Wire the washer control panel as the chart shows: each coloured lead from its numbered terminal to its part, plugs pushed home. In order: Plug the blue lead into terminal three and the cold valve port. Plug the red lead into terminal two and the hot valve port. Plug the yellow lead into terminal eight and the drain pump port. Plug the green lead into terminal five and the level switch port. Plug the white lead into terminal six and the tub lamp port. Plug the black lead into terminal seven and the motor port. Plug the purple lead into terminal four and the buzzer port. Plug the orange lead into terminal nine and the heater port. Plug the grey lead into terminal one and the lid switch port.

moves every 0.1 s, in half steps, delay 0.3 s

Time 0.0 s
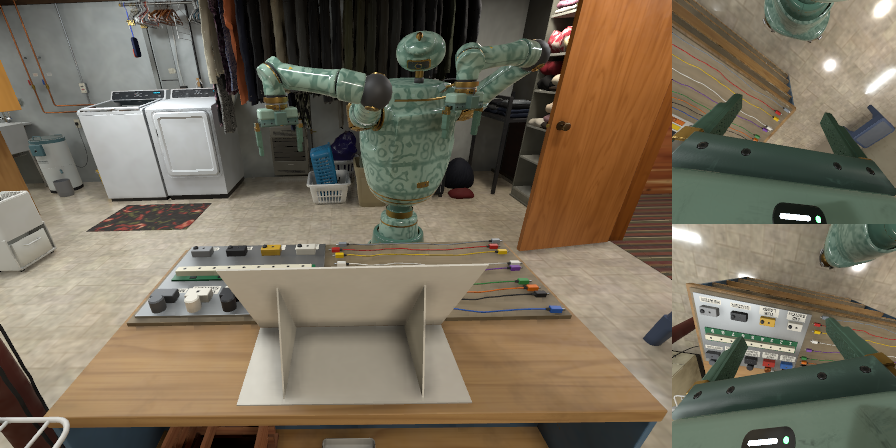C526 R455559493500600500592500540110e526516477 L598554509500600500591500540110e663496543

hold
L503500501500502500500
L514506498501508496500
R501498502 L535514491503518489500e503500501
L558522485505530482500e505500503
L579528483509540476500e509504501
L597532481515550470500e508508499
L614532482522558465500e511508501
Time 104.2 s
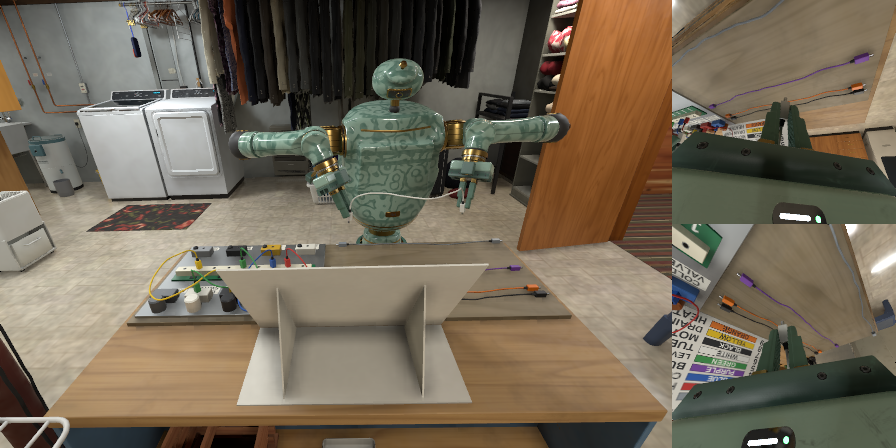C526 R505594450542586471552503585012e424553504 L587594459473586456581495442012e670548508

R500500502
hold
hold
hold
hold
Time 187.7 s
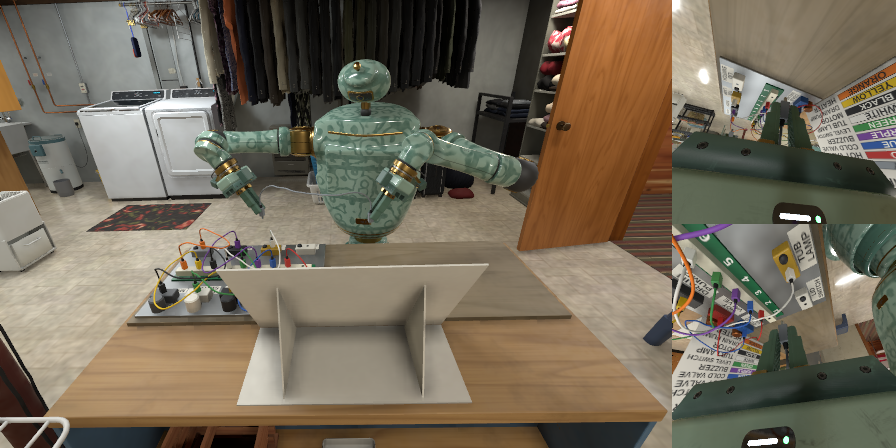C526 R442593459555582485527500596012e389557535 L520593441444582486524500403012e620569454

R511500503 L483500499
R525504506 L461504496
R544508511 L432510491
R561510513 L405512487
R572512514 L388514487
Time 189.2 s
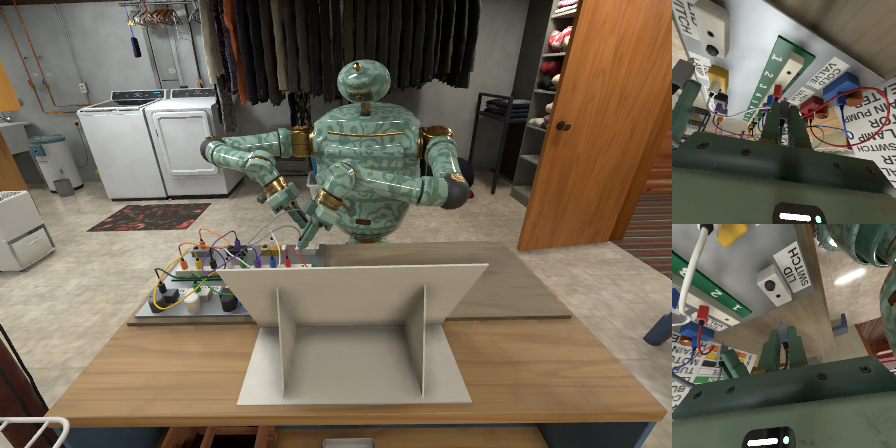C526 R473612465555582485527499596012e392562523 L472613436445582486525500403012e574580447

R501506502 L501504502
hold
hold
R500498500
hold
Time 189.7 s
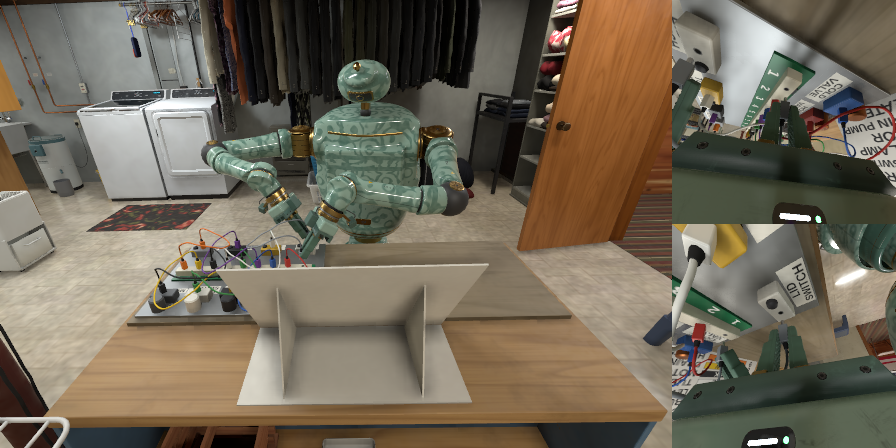C526 R473617465555582485527500596012e392564523 L472618436444582486525500403012e575582448

hold
hold
hold
R498498501
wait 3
R501502502 L501504502
R501508502 L501510502
R501512502 L503512501
R501514502 L503514501
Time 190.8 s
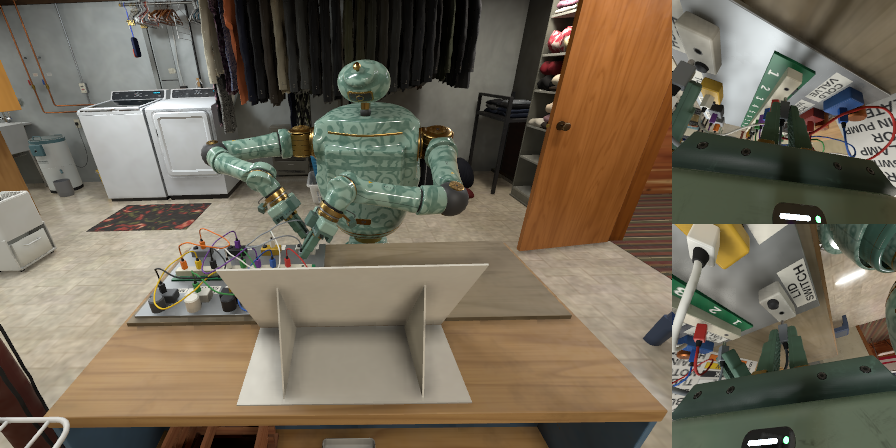C526 R473617464555582485527500596012e392564523 L472617436444582486525500403012e575582448

R501514502 L501514502
R500512500 L501512502
R500512500 L500514500
R500516500 L500518500
R500518500 L500520500
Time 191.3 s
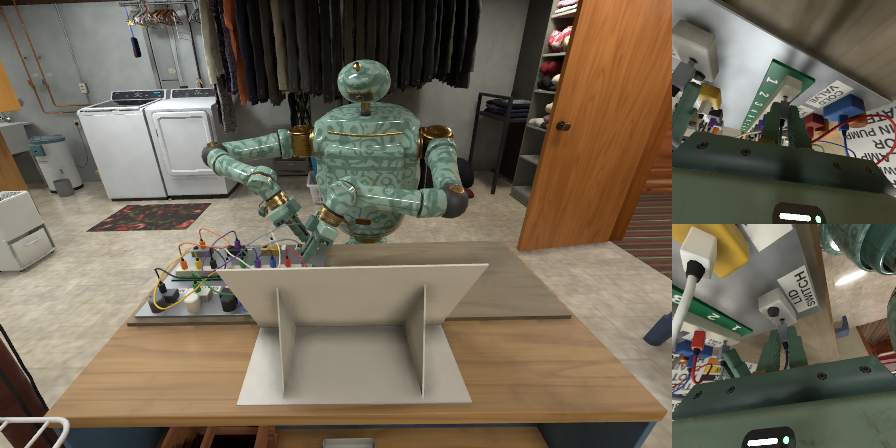C526 R473620465555582485527500596012e392566523 L473621436444582486525500403012e575585449

R500520500 L500522500
hold
R500512500
hold
hold
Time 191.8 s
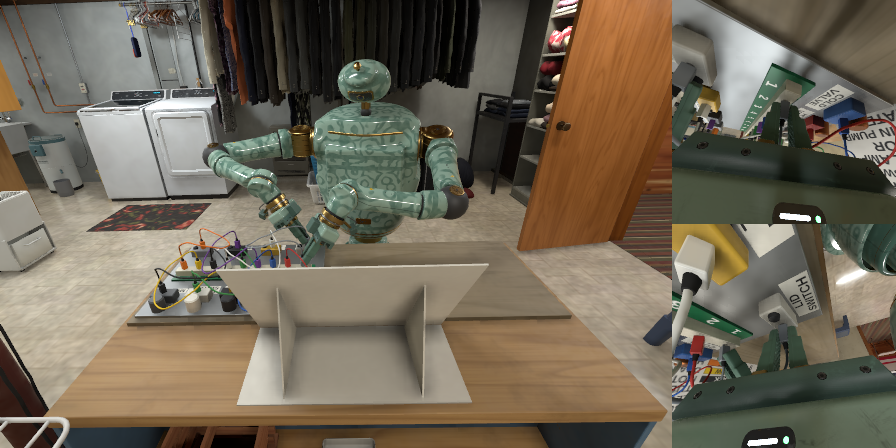C526 R473622465556581484527500596012e392567524 L473623436443581485525500403012e576587449

R500502500 L500504500
R500496500 L500498500
hold
R501494502
hold
hold
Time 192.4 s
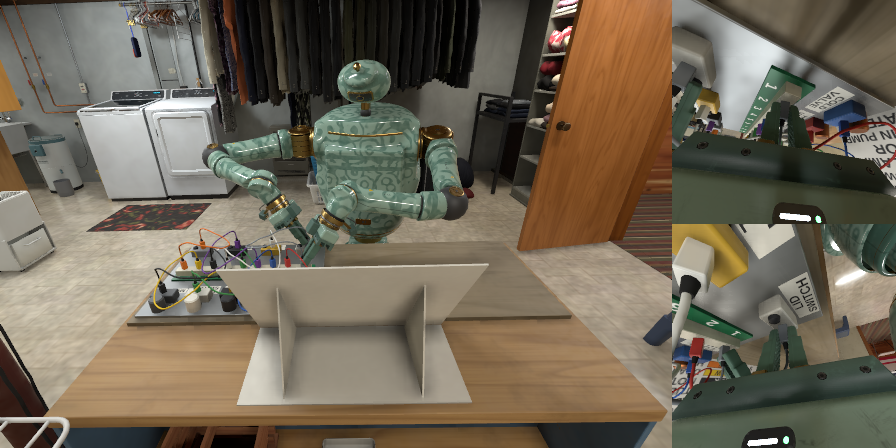C526 R473622465555582485527500596012e392567523 L473623436444582486525500403012e576586449

R501498502 L501496502
hold
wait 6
R501498502500500500510 L500496500500500500510
R501498502500500500509 L500498500500500500509
R498498501
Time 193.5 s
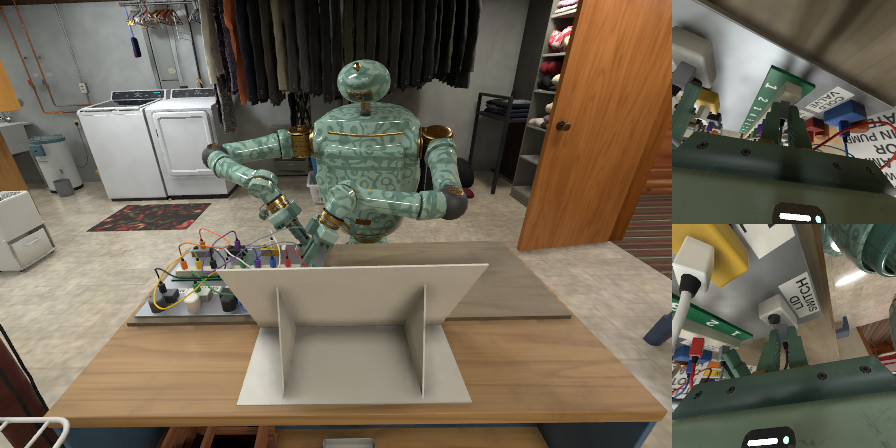C526 R473622465555582485527500596012e392567523 L473623436445582486525500403012e575586449

R498498501
R498496501 L503498501
R491484503 L512484504
R479466507 L521466508
R466444511 L535444511
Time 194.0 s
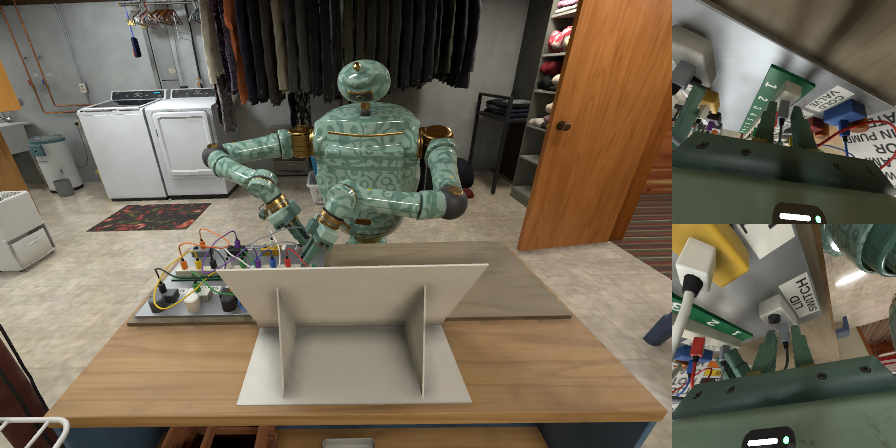C526 R472622465555582485527500596021e392567523 L472623436445582486525500403021e575586449

R460424513 L542424511
R466404511 L537404509
R467392509500500500540 L534392506500500500540
R451392512 L548392499
R440402516502498499540 L561402492502500499540
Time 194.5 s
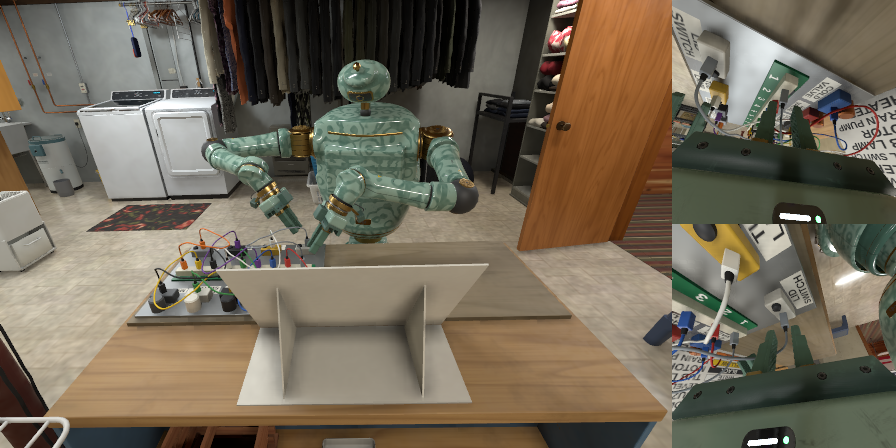C526 R465610467555582484527500596021e390562531 L479611438444582486525500403021e582579446

R446428514502498499524 L556426490502502499527
R461454509 L539454491
R480478504 L520478496
hold
hold
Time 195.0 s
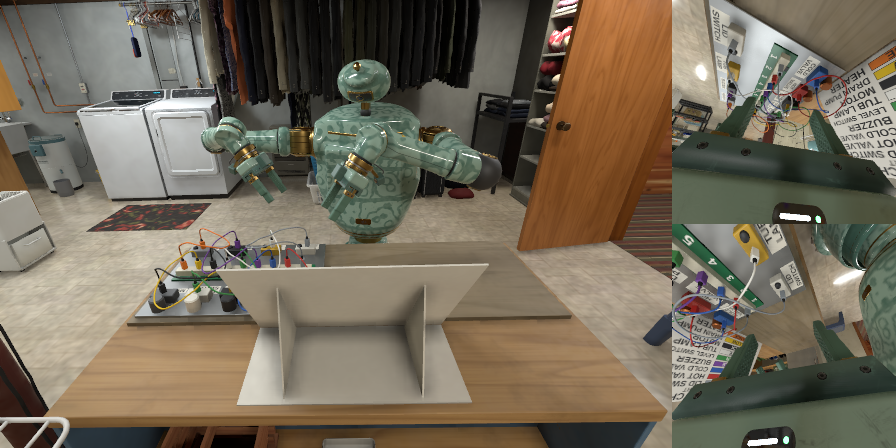C526 R451583470555582485527500596081e388555540 L494584436444582486525500403080e594562445

R500500500
hold
hold
hold
hold
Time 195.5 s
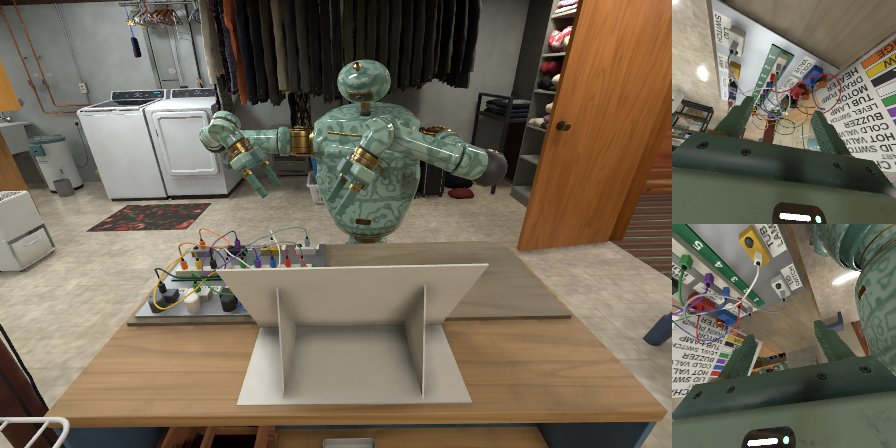C526 R450582470556582485527500596081e388555540 L495583436444582486524500403080e594561445

hold
hold
hold
hold
hold
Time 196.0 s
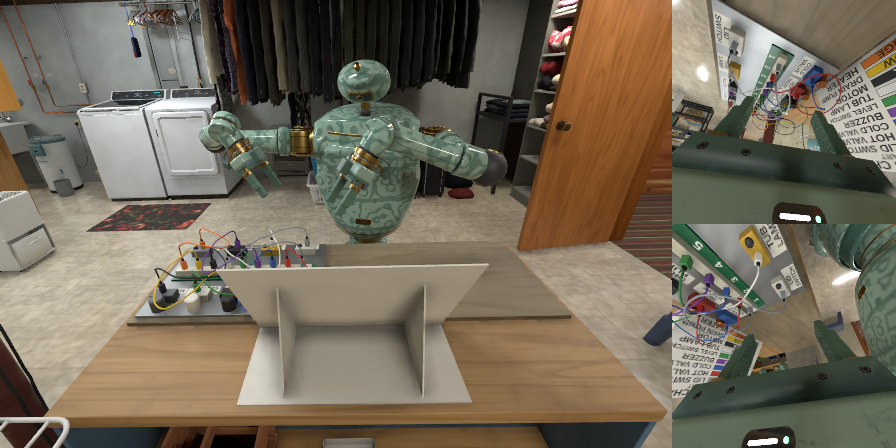C526 R450582470556582485527500596081e388555540 L495583436444582486524500403080e594561445

done
